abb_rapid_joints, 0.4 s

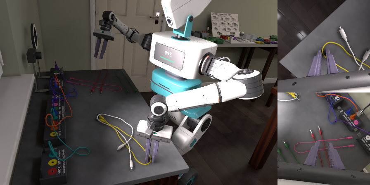R joints 113 115 -79 127 -74 97 -9, 295 -441 922, 38 17 -91, 42 -91 1, 30. L joints 109 46 -125 99 -79 68 82, 473 263 732, 0 0 -100, 58 -81 0, 14. Torso joints 214. Base. Camera 961 665 1370, -61 -64 -47, -75 65 9
T_ROB_R: MoveAbsJ [113.3,114.7,-79.2,127.1,-73.9,96.7,-9.0], vmax, fine, tool0;
T_ROB_R: g_MoveTo 29.6;
T_ROB_L: MoveAbsJ [109.3,45.7,-125.4,98.8,-79.1,67.5,82.2], vmax, fine, tool0;
T_ROB_L: g_MoveTo 14.4;
Set_torso [214.1];
Set_base [0.0,0.0,0.0];

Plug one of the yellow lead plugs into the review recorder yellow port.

T_ROB_R: MoveAbsJ [113.3,114.7,-79.2,127.0,-73.8,96.7,-8.9], vmax, fine, tool0;
T_ROB_L: MoveAbsJ [109.2,45.7,-125.5,98.8,-79.2,67.5,82.2], vmax, fine, tool0;
T_ROB_L: g_MoveTo 0.5;
